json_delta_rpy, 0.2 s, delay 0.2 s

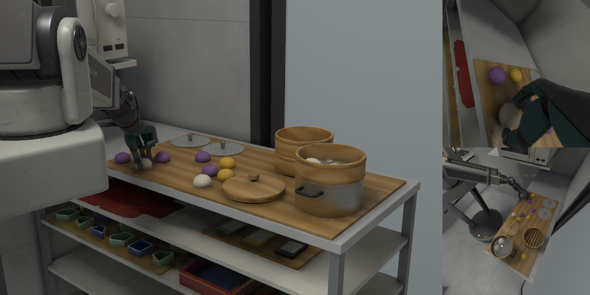R 472 438 36, 16 -15 -98, 69 72 0, 56, tips 15 12 122, 24 83 123, 6 84 122, -8 31 78, -18 32 70. Base. Camera -195 -826 523, 57 76 -31, 79 -61 -2

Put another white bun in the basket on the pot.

{"arm": {"grip": 0.48, "index": {"index_x": 0.0, "index_y": -1.3, "index_z": 0.0}, "middle": {"middle_x": 0.0, "middle_y": -3.2, "middle_z": 0.1}}}
